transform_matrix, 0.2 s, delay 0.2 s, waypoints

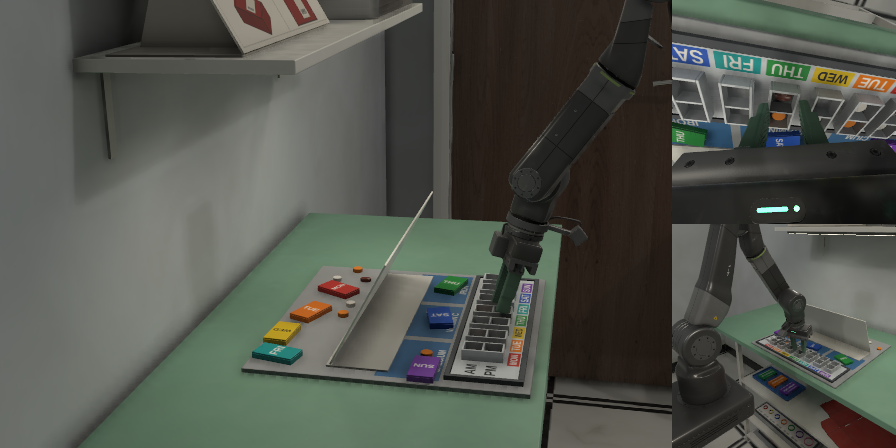R 456 -57 47, 27 7 -96, -25 97 0, 33. Base. Camera 350 1448 645, 24 -93 -29, -97 -24 -3
matrix: -0.930 -0.255 0.265 0.456 -0.245 0.967 0.071 -0.057 -0.275 0.001 -0.962 0.047; gripper: 0.033
base: 0.000 0.000 0.000

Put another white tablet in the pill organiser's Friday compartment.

matrix: -0.950 -0.255 0.178 0.455 -0.251 0.967 0.047 -0.058 -0.184 0.000 -0.983 0.050
